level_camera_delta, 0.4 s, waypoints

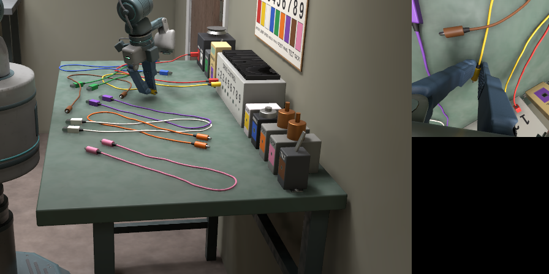R -142 494 1641, 15 97 19, 60 -24 76, 11. Base. Camera 520, 1 36 93, 100 -4 0

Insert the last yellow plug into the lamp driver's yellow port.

R528454457498485501490 B500500500
